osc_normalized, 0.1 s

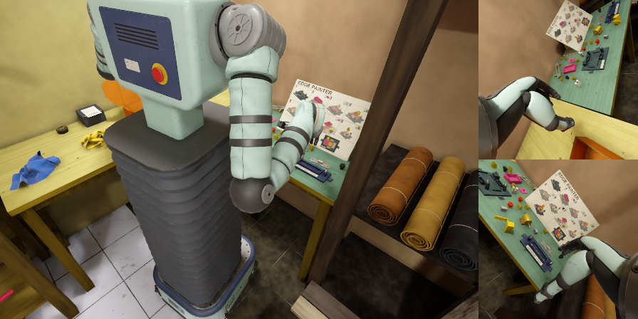R 241 -321 196, 0 0 -100, 100 0 0, 81, tips 13 -10 103, 18 89 104, 3 90 105. L 419 373 235, 0 0 -100, -73 69 0, 28, tips 13 -11 104, 13 -67 105, 5 -37 62. Base. Camera -459 -519 725, 64 43 -64, 56 -83 0

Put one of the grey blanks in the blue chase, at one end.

[0.001, -0.002, -0.001, 0.000, 0.000, 0.000, -1.00, 0.000, 0.000, 0.000, 0.000, 0.000, 0.000, 0.000, 0.000, 0.000, 0.000, 0.000, 0.000, 0.000, 0.000, 0.000, 0.31, 0.000, 0.000, 0.000, 0.000, 0.000, 0.000, 0.000, 0.000, 0.000, -0.019, 0.013, -0.079]
